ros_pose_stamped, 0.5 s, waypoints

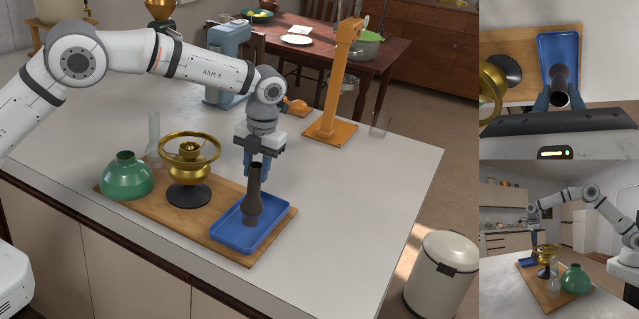R 558 -421 164, -1 0 -100, 0 -100 0, 33. Base. Camera -213 -781 734, 75 39 -53, 51 -86 8
pose: {position: {x: 0.5576, y: -0.4207, z: 0.1643}, orientation: {x: -1.000, y: -0.002, z: 0.003, w: 0.001}}
gripper: {position: 0.0325}
base: {forward: 0.0000, left: 0.0000, turn_left: 0.000}

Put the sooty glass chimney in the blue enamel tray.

pose: {position: {x: 0.5576, y: -0.4207, z: 0.1603}, orientation: {x: -1.000, y: 0.000, z: 0.000, w: 0.000}}
gripper: {position: 0.0535}
base: {forward: 0.0003, left: 0.0000, turn_left: 0.000}
